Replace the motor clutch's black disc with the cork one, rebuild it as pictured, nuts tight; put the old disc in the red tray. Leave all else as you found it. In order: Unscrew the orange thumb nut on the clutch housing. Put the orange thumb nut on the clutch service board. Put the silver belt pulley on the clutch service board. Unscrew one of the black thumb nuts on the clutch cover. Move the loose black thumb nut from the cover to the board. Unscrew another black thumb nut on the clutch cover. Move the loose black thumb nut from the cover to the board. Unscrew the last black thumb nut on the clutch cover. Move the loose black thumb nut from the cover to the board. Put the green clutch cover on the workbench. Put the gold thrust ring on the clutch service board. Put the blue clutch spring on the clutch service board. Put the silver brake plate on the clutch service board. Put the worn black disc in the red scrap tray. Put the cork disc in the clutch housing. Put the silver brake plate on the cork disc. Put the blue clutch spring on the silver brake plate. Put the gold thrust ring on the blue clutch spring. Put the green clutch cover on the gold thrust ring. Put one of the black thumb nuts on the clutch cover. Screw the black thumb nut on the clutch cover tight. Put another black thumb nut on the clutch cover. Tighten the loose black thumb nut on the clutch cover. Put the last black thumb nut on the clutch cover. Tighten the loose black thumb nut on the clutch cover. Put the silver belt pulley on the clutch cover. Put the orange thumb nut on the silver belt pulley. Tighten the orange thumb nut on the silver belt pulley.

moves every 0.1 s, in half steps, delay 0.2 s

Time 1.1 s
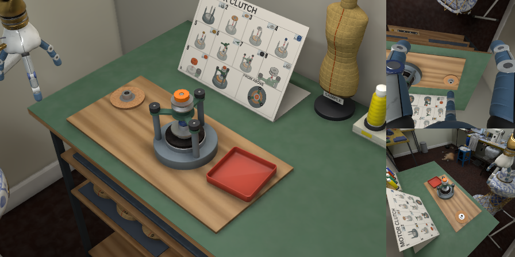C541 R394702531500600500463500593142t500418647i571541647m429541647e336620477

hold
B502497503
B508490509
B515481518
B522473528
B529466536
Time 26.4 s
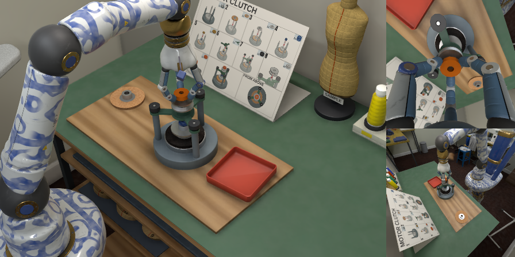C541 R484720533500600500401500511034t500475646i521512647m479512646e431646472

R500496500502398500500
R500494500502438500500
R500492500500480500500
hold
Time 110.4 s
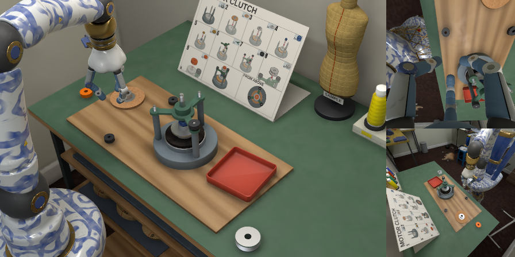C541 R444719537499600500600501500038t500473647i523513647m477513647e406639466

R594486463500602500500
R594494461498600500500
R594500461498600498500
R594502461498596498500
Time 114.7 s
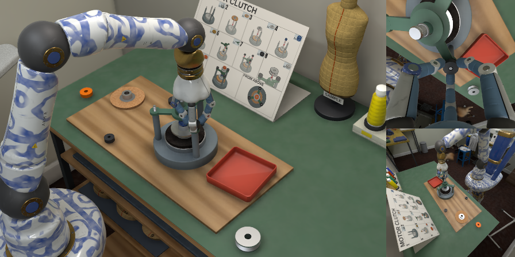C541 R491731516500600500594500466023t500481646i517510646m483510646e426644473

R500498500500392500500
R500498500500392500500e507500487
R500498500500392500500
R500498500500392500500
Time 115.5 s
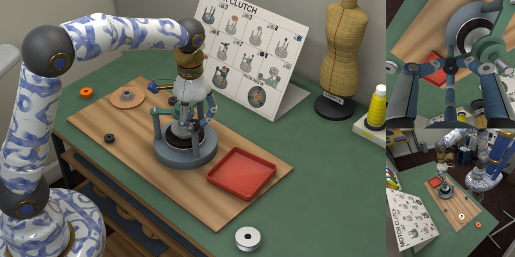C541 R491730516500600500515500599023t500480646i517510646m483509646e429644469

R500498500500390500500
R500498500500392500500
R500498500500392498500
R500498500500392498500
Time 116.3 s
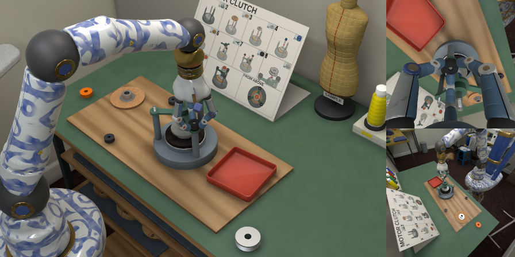C541 R491730516500600500401500516024t500480646i517510646m483510646e431645466

R500498500500440500500t500499500i501501500m499501500
R498498500500488500500t500498500i501501500m499501500
R500500500502544500500t500498500i502501500m499501500
R500500500500588500500t500495500i504502500m496502500
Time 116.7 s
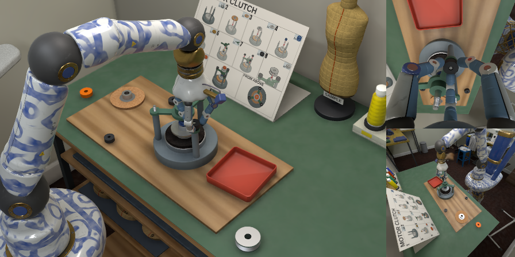C541 R491730516500600499404500472028t500478647i519511647m481511647e432645465

R500500500500606500500m496502500
R500500500500608500500m497502500
R500500498500606500500
R500500500500608502500m499501500
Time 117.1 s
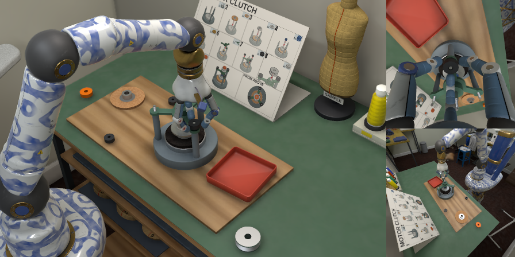C541 R491730516500600500410500544036t500473647i523513647m478513647e430645467

R500500500500608502500
R500500500500608500500
R500498500500608500500
R500498500500608500500
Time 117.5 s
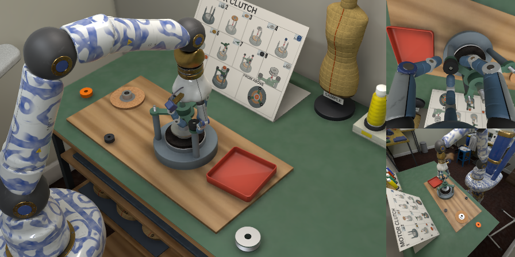C541 R491730516500600500471500596038t500473647i523513647m477513647e429644469

R500500500500608500500
R500500500500608500500
R500500500500606502500
R500500500500606502500e500502502
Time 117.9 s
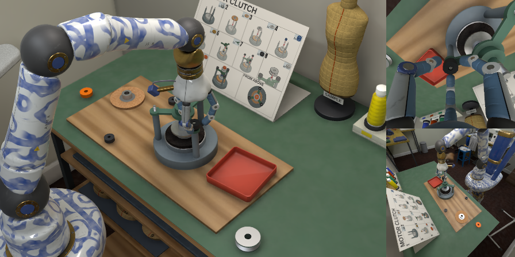C541 R491730516500600500551500586038t500473647i523513647m477513647e428644471

R500500500500608500500
R500500498500608500500
R500500500500608500500
R500500500500608500500
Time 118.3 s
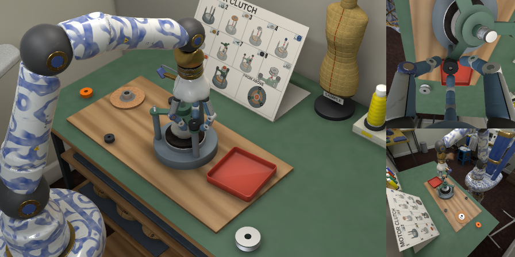C541 R491730516500600500599500510038t500473647i523513647m477513647e427644472

R500498500500608500500
R500498500500608500500
R500500500500606500500
R500500500500608500500
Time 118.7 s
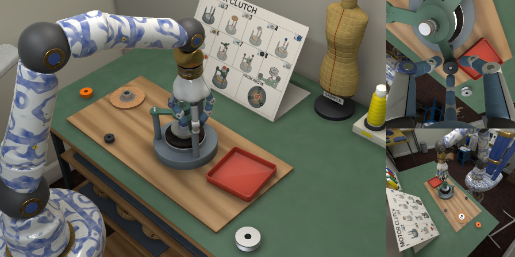C541 R491730516500600500581500442038t500473647i523513647m477513647e426644473

R500500500500608500500
R500500500500608500500
R500500500500608500500
R500500498500606500500t500503500i497498500m503499500
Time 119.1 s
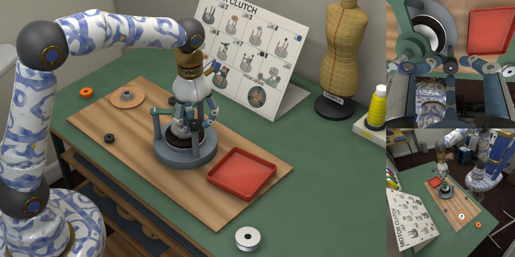C541 R491730516500600500512500401038t500473647i523513647m477513647e425644475

R500500498500608500500t500505500i495497500m504497500
R500498500500600500500t500505500m504497500
R500498500500562500500t500505500i495497500m504497500
R500500500t500505500i495497500m505498500
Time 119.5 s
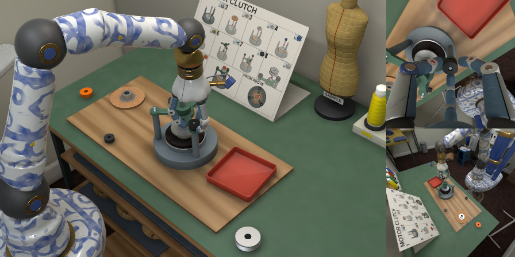C541 R491730516500600500433500426029t500478647i519511647m480511647e423644477

Rt500501500i497498500m505498500
Rt500505498i493496497m506497497
Rt500510495i487493492m512493493
Rt500514493i482490489m516490490
R500500500500492500500t500513494i483491491m515491492
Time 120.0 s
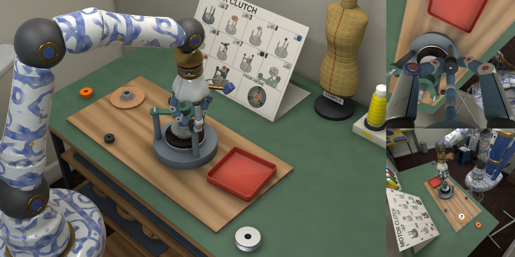C541 R491730516500600500430500429024t500480647i517510647m482510647e423645477

R500498500500454500500t500511495i485491492m514492493
R500498500500414500500i486492492
R500498500500396500500t500510496i486492493m513493494
R500498500500392500500i487492493
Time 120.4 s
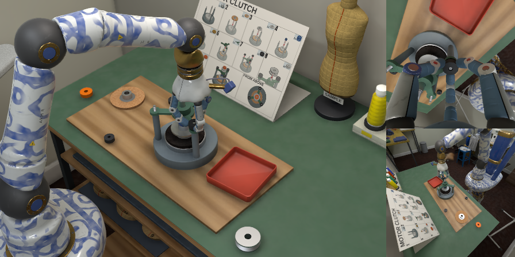C541 R491730516500600500449500414024t500480646i517510647m482510646e424645476

R498498500500392500500
R498498500500392500500m512493494
R500498500500392500500t500510496
R500498500500392500500
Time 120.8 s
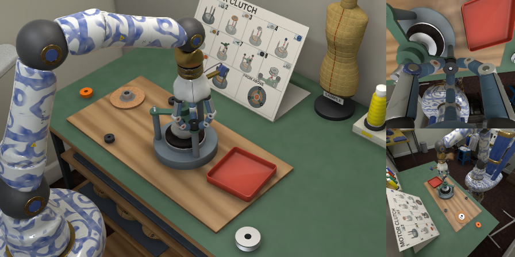C541 R491730516500600500529500404024t500480646i517510647m483510646e425644475

R500498500500392500500
R500498500500392500500
R500498498500392500500e509498485
R500498498500392500500
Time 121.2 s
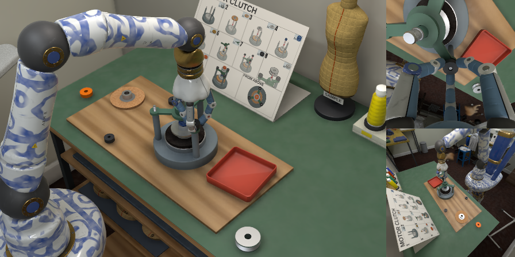C541 R491730516500600500594500466024t500480646i517510647m482510646e426644473

R500500498500392500500
R500498500500392500500
R500498500500392500500
R500498500500392500500
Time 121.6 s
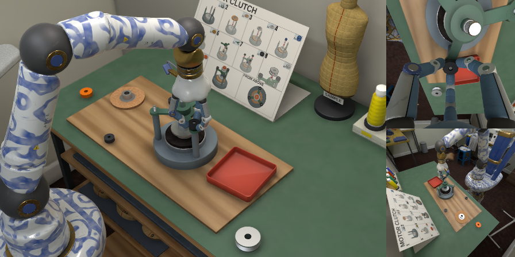C541 R491730516500600500593500538024t500480647i517510647m482510646e428644471

R500498500500392500500
R500500500500392500500
R500498500500392500500
R500498500500392500500i488493494
